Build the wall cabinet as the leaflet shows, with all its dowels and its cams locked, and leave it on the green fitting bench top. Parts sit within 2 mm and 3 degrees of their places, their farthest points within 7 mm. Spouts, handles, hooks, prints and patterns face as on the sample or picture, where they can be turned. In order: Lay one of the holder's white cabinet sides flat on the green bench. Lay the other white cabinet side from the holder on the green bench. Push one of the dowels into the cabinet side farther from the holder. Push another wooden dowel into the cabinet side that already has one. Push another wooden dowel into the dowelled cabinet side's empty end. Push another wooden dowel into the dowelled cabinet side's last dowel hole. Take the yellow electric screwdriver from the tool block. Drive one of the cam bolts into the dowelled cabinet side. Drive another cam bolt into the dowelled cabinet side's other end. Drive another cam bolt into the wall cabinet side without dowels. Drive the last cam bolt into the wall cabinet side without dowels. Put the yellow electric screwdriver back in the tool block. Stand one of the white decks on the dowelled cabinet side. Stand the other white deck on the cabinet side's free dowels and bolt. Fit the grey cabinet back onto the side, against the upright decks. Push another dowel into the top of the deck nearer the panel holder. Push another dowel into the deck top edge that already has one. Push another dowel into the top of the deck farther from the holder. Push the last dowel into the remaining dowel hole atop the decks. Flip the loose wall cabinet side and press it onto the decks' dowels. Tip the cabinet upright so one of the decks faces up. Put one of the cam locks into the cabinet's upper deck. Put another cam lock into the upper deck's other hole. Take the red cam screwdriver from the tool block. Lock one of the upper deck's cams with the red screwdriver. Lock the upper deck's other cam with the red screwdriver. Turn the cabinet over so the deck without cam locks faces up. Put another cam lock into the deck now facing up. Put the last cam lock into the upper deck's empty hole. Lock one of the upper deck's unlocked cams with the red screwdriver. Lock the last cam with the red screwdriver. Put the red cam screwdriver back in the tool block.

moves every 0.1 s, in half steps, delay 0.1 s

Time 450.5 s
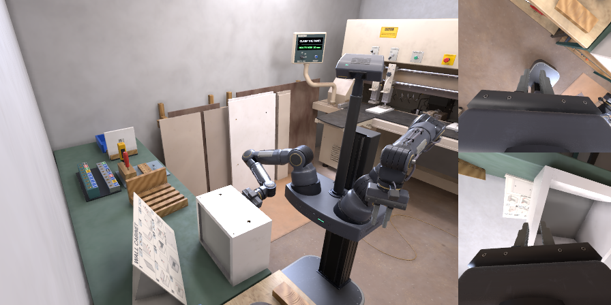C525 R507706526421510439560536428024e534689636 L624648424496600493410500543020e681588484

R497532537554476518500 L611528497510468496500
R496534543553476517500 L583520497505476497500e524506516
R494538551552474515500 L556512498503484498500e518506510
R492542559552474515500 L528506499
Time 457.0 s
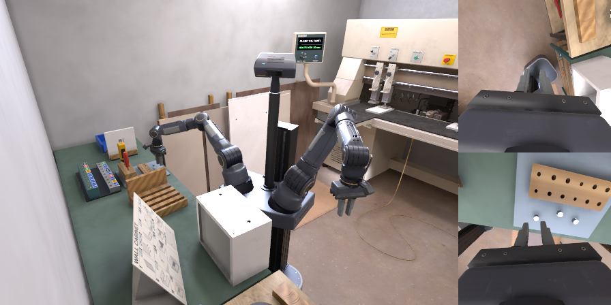C525 R384715659500600500424500565024e460639656 L603655448500600499401500487020e618589524

R500508504
R499514510
R500520507
R500522500
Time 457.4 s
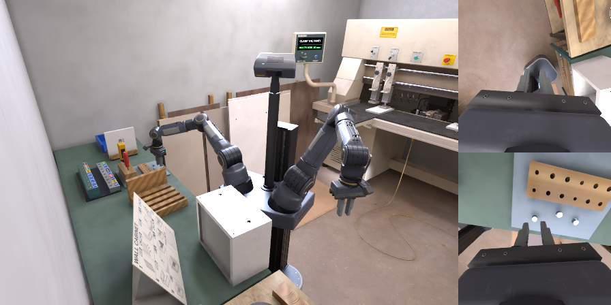C525 R383717661500600500424500565024e460640656 L602655448500600499401500487020e618589524

R501514497
hold
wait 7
R503498501
hold
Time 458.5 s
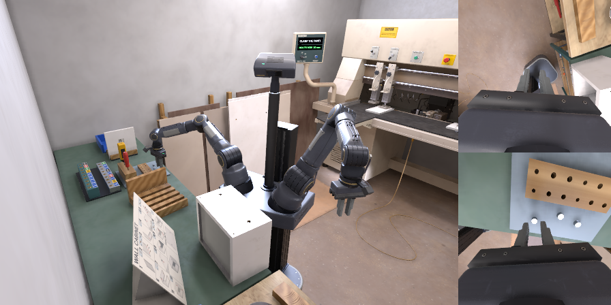C525 R383720661500600500424500565024e459642656 L602655448500600499401500487020e618589524

R503498501
hold
hold
R502516499
R503532501
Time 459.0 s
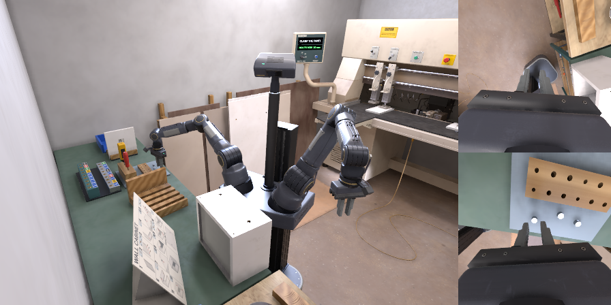C525 R384720661500600500424500565024e459641657 L602655448500600499401500487020e618589524

R503536501
R502528499502500499476
R502518499
hold
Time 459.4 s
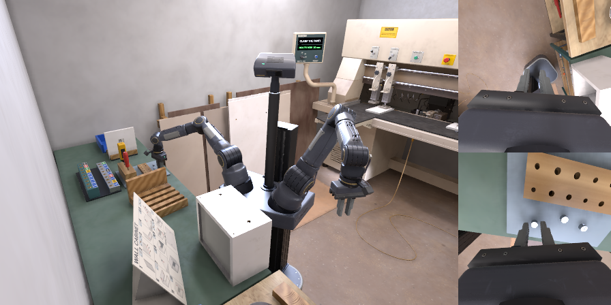C525 R384727661500600500424500565024e458645657 L602655448500600499401500487020e618589524

R500500500
hold
hold
hold
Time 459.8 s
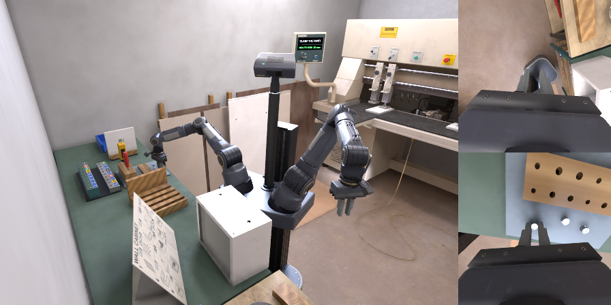C525 R384728661500600500424500565013e458645657 L602655448500600499401500487020e618589524

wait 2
R502480499
R501458497e509482499
R495434484498500504500e510470496
R487420468496500505500e505462490
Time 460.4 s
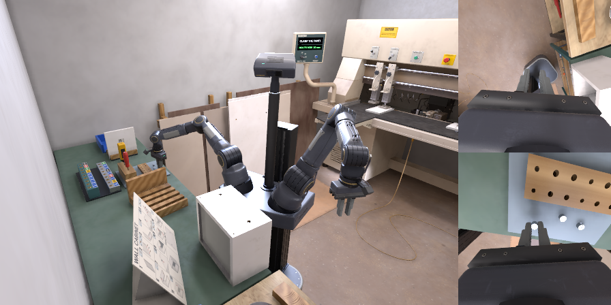C525 R383722661500600500424500565013e458643657 L602655448500600499401500487020e618589524

R479416447497498507500e499460484
R472418433495498508500
R471418424494496509500
R474418420492496510500
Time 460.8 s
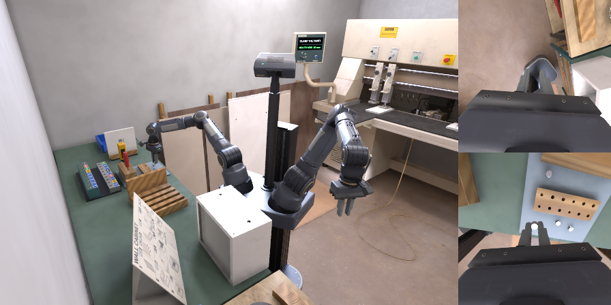C525 R379707651495600498423498564013e459635654 L602655448500600499401500487020e618589524

R481422420494496509500
R486422417494496509500e498466478
R489424415494496509500e501468478
R495426416494494509500e500466477
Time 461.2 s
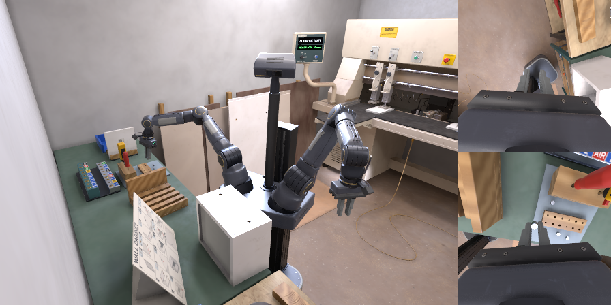C525 R374688631488599492421495562013e458626648 L602655447500600499401500487020e618590524

R500426410493494507500e500464474
R505430410494494506500e500466474
R510432411494494506500e500468474
R515434411493494504500
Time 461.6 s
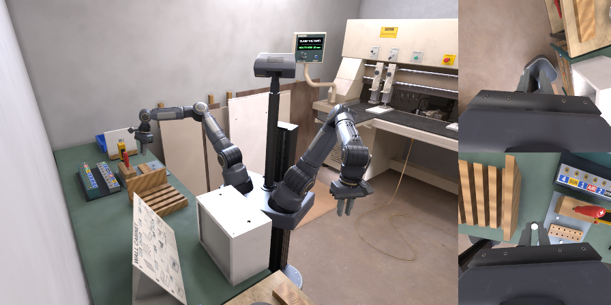C525 R374672612483598488419493558013e458619643 L602655447500600499401500487020e618590524

R519438410495494503500
R524440407495492503500
R531442405495492503500
R535446409497492502500e504474472
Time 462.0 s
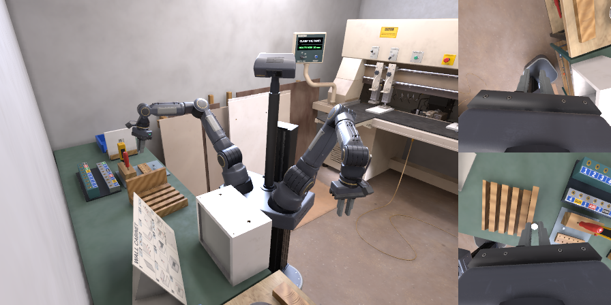C525 R378659592481597483417493555013e459611636 L602655447500600499401500487020e618590524

R541448406496492500500e504476472
R545452410496494500500e505474471
R552454409496492500500e507472470
R556458408497492499500e506474468
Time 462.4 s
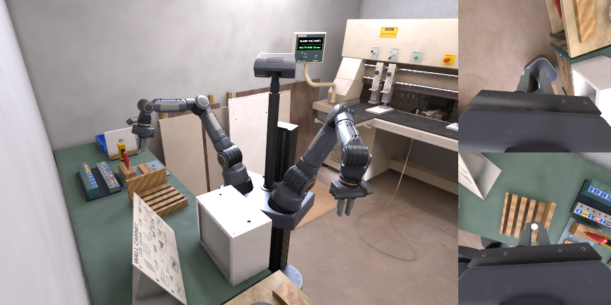C525 R387648572481596480414494550013e460605630 L602655447500600499401500487020e618590524

R558464412499492498500
R564468413499492498500
R568472417499492498500
R572476419499492498500
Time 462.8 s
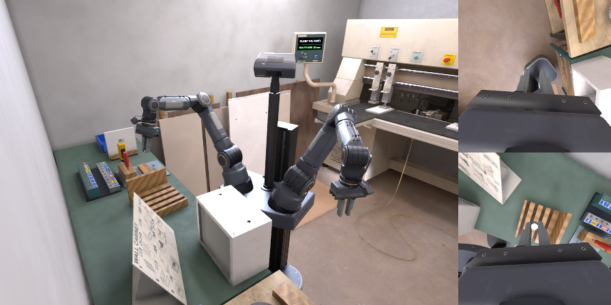C525 R400641552483596478411495545013e462599622 L602655447500600499401500487020e618589524

R576480422501494497500
R580486424502494496500
R584490426501494494500e507484465
R586496430501494494500e500490469
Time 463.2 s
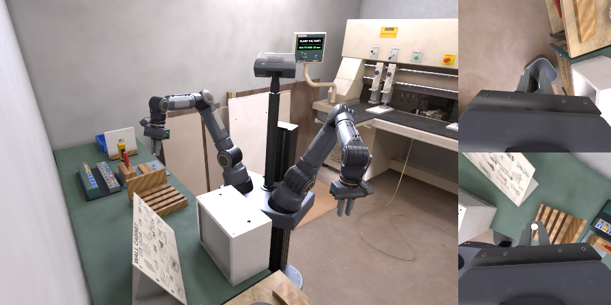C525 R417637535486597478409496541013e466594614 L602655447500600499401500487020e618589524

R588500433504494495500e490496469
R590504437504494495500e475504468
R597510440504494495500e464510466
R595514445506494494500e460512459
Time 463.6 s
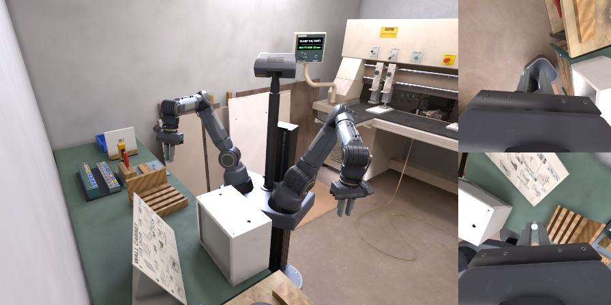C525 R436638520491598481407498537013e463593607 L602655447500600499401500487020e618590524

R599520450507496493500e459514450
R599524455508498495500e462514443
R602530460508498495500e467514436
R598534465508498495500e475514433
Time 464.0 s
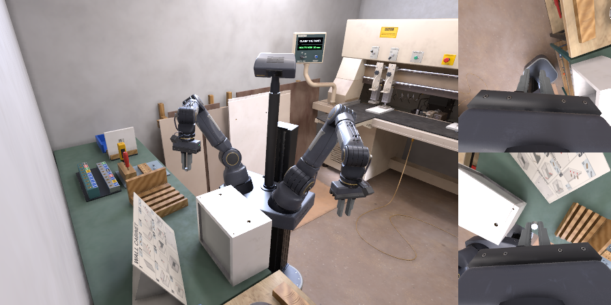C525 R457643510495599487406500535013e455596596 L602655447500600499401500487020e618589524

R601542470510500494500e481514427
R601544477511500495500e486514424
R598548483511502495500
R587550488511502495500
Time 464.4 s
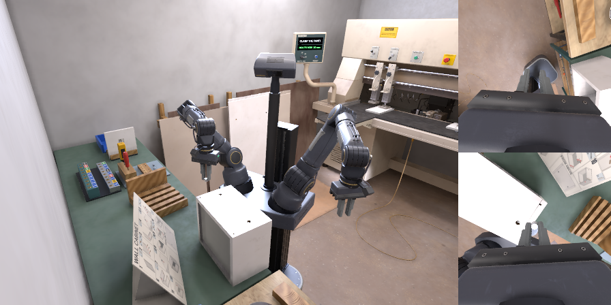C525 R478652503498600495406500535013e451598581 L602655447500600499401500487020e618589524

R562544494508502495500
R535536499
R514520500502500499500
R504504502500500500500
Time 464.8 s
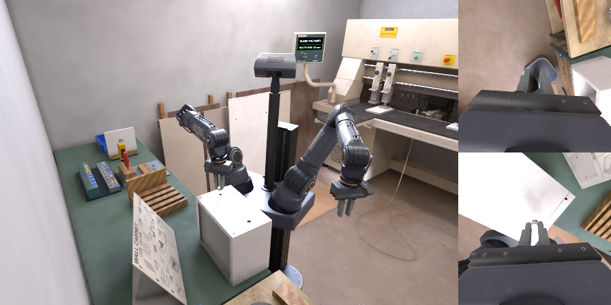C525 R490662501501600501407500536013e450601569 L602655447500600499401500487020e618589524

hold
hold
hold
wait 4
R499500506
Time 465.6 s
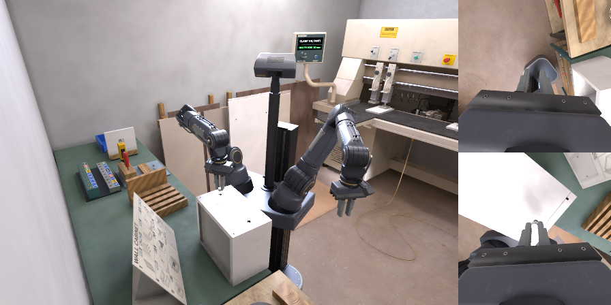C525 R490662501501600501407500536013e450601569 L602655447500600499401500487020e618589524

hold
hold
hold
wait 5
R501508509
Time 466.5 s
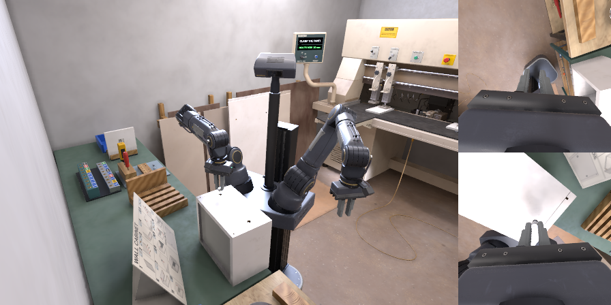C525 R490662502501600501407500536013e450601569 L602655447500600499401500487020e618589524

R503520512
R504522514
R503522512
R501516509e493506500
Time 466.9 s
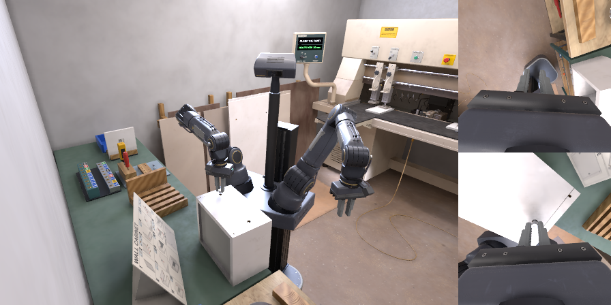C525 R490666503500600501407500536013e450601570 L602655447500600499401500487020e618589524

R500514504
R499512503
R499510503
R499506503
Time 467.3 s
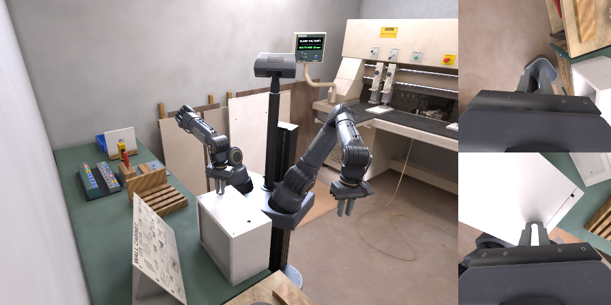C525 R490669504501600501407500536013e449602570 L602655447500600499401500487020e618589524

hold
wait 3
R500500504500500500511
hold
hold
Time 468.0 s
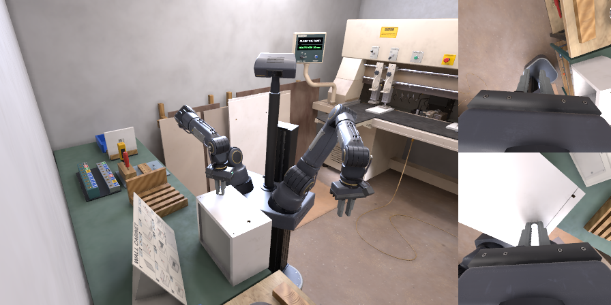C525 R490670504500600501407500536014e449602569 L602655447500600500401500487020e618589524

hold
R499488503
R499470503
R495462508501502497500
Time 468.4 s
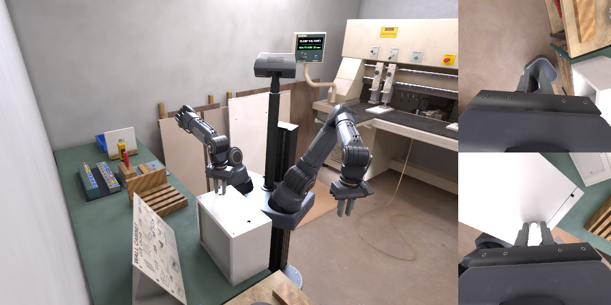C525 R490668504501600501407500536024e449602570 L602655447500600499401500487020e618589524

R487468520503504489500
R469478538503506482500e487500558
R451484557503510475500e489500587
R437490570502512473500e501494608
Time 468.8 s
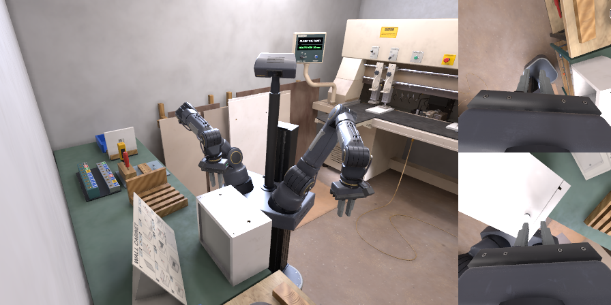C525 R486662509510599502409509539024e449600577 L602655447500600500401500487020e618589524

R430494577500512477500e533478616
R429502579497512480500e581456607
R430506577495512484500e627438574
R428510578494512490500e647436535
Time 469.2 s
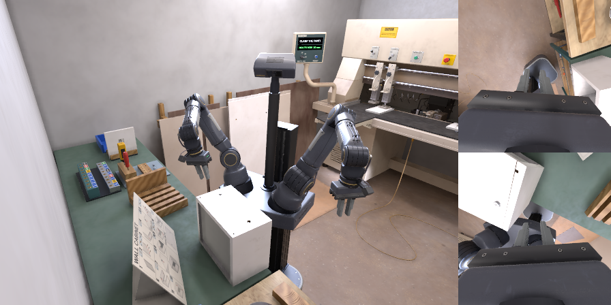C525 R471662525528596499416525547024e457595601 L602655447500600500401500487020e618590524

R431512578493510493500e630450497
R431516578494510494500e595468478
R430516581492508495500
R431518586493508497500
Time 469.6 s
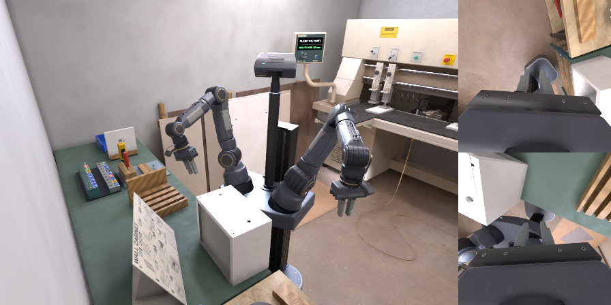C525 R456664542533594491421532553024e484584603 L603655447500600499401500487020e618589524

R431520586494508499500
R434522584496508500500
R435524585497508502500
R436524587495508503500
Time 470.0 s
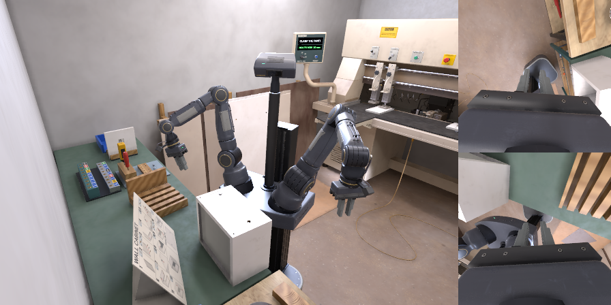C525 R441669560533593484425536556024e487583601 L602655447500600499401500487020e618589524

R438524586496506505500
R439526588498506504500
R440526589499506506500
R441528591499506506500
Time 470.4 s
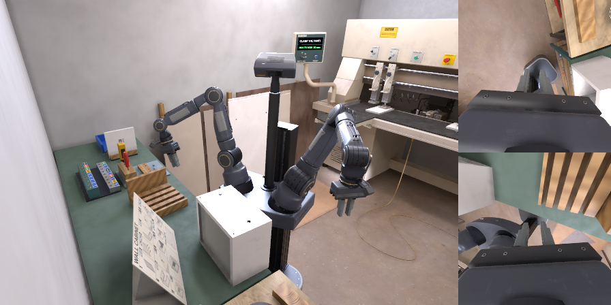C525 R428674578530593480427536559024e481585604 L602655447500600499401500487020e618589524

R444528587500506507500
R444530587500506507500
R444530592501504509500e461526536
R446530588501504509500
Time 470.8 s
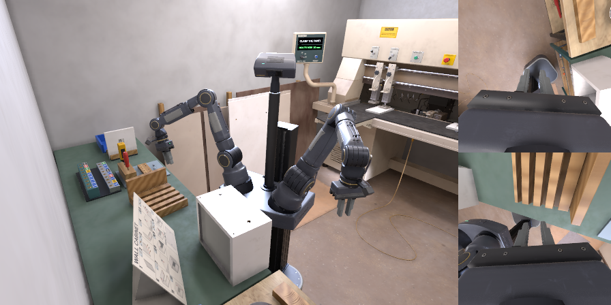C525 R415681598525594478428533561024e472589609 L602655447500600499401500487020e618589524

R447530589501504509500
R446532591504504510500
R448534591504504510500
R448534591504502510500
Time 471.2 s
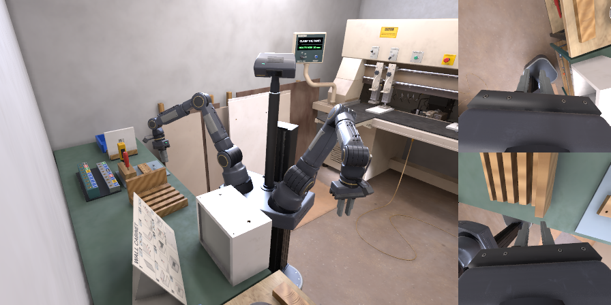C525 R405687615519596478428529563024e464596617 L602655447500600499401500487020e618589524

R450536590506502510500
R448538591508502509500
R447538589508502509500e465554543
R448540587509500511500e469558541
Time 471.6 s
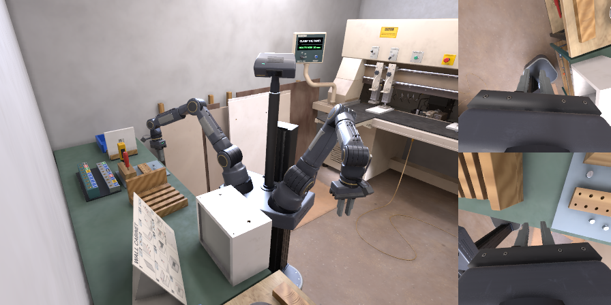C525 R393696637512598482427521566024e456606626 L602655447500600499401500487020e618589524

R448542587511500510500
R445544586514498510500
R441546584514498510500
R443550578515498509500
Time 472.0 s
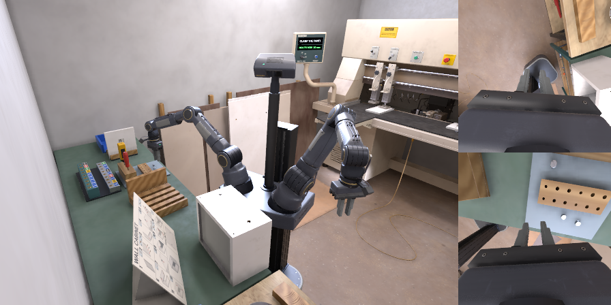C525 R381705656505599490426511566024e448620634 L602655448500600499401500487020e618590524

R446554572517496508500
R456552554513496506500
R476546529508498505500
R490532511
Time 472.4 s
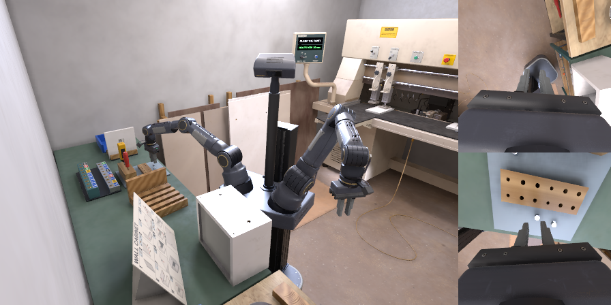C525 R371717670501600499424501565024e439637637 L602655448500600499401500487020e618590524

R498514501
hold
hold
hold
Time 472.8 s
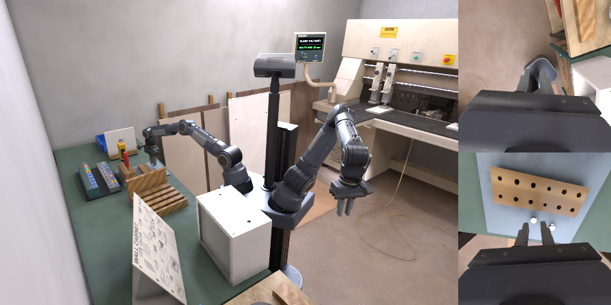C525 R370720670500600500424500565024e438641637 L602655448500600499401500487020e618590524

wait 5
R502496496
hold
hold
hold
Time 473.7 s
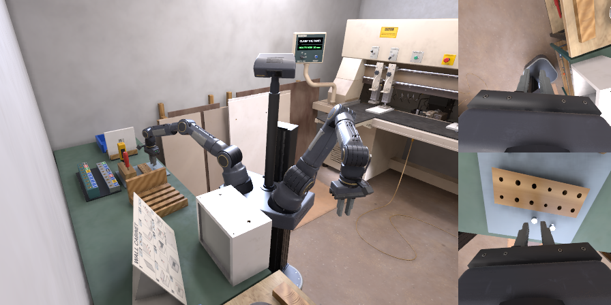C525 R370720670500600500424500565024e438640637 L602655448500600499401500487020e618590524

R502514499
R503530498
R503536498
R502532499500500500476
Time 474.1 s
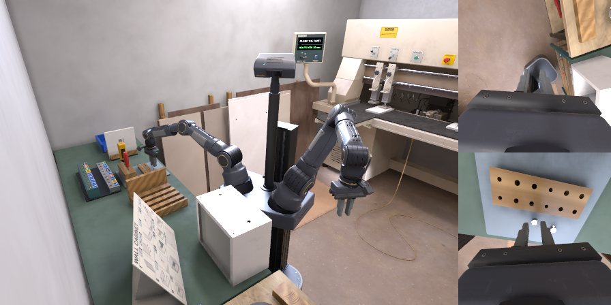C525 R370723670500600500424500565024e438641637 L602655448500600499401500487020e618590524

R502520499
hold
hold
hold
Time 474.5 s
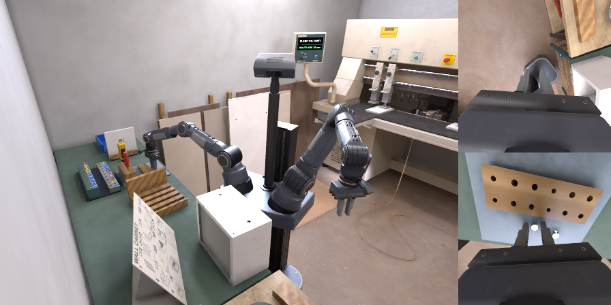C525 R370728670500600500424500565022e437644637 L602655448500600499401500487020e618590524

hold
hold
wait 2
R502480499
R503458498500498500500
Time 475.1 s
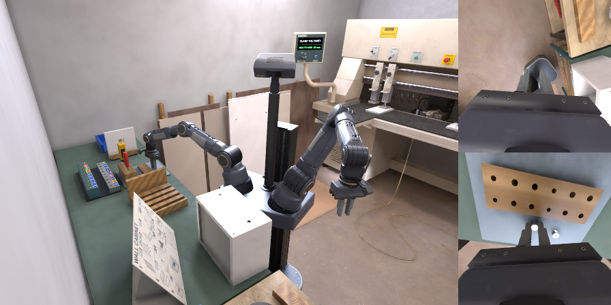C525 R370728670500600500424500565013e437644637 L602655448500600499401500487020e618590524

R512438481497492499500
R521428461494486499500
R535424431493474497500
R548428407491464496500
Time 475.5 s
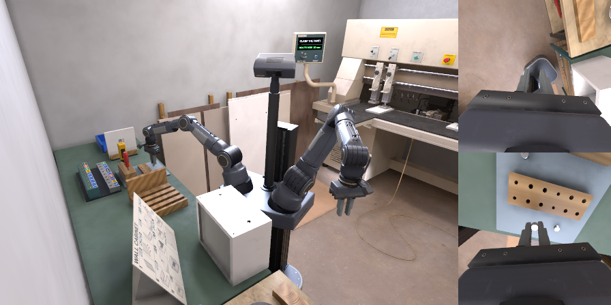C525 R373714664500600498419502559013e440634636 L602655448500600499401500487020e618590524

R552432394489460497500e552408477
R555436392489460497500
R559440390489462497500
R559444387489462497500
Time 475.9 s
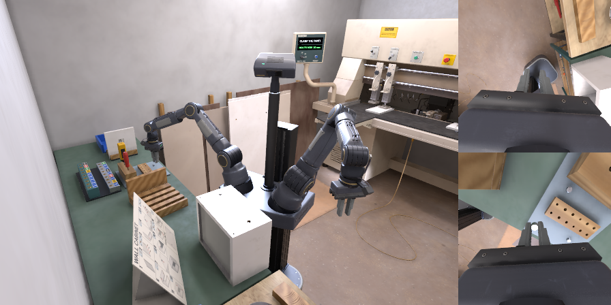C525 R384700642504600491406506533013e451613630 L602655448500600499401500487020e618589524

R560446385491462496500
R563450385491464496500
R563454385492464498500
R566456386492464498500
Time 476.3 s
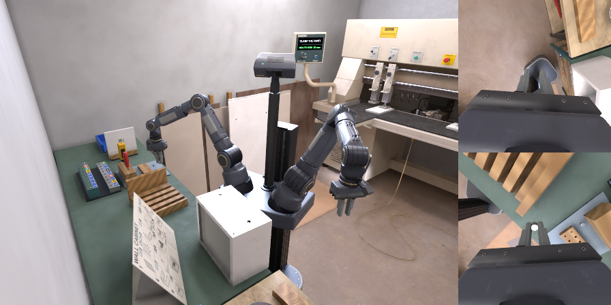C525 R397689617508599487401509506013e461599621 L602655447500600499401500487020e618589524

R567458385492464498500
R567460388493466497500
R568462389494466499500
R568464389493466500500
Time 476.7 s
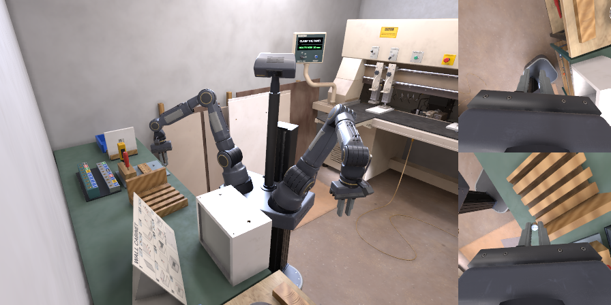C525 R411681593513598485403510479013e472590610 L602655447500600499401500487020e618589524

R569466391493466500500
R571468392494466499500
R573470393494466499500e539486476
R574470395494466499500
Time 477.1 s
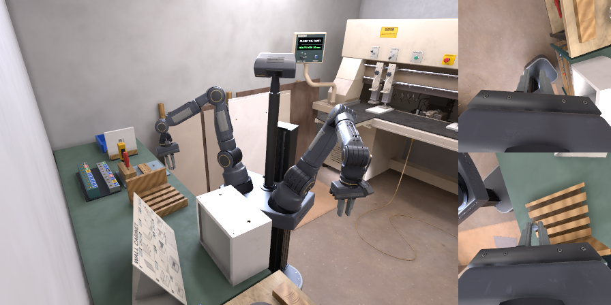C525 R427674569517598486411508455013e483585602 L602655447500600499401500487020e618589524

R576472391496466500500
R577472393494466501500
R577474397494466501500
R577476397496464500500
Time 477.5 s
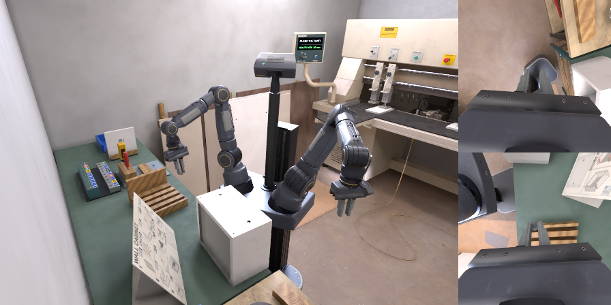C525 R443668546519597487426506433013e488583601 L602655447500600499401500487020e618589524

R573480405496466500500
R566482414496470500500e367554524
R565482419496472500500e364560490
R568484417497470502500e387552451
